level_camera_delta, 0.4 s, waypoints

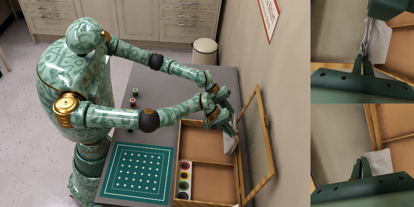R 337 1043 810, 67 66 -34, -67 74 9, 6. L 355 1041 945, 64 62 -44, -67 74 8, 7. Base. Camera 1261, -1 72 69, 100 1 0

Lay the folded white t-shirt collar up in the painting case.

R500544501500500499501 L501545501500500499501 B500500500
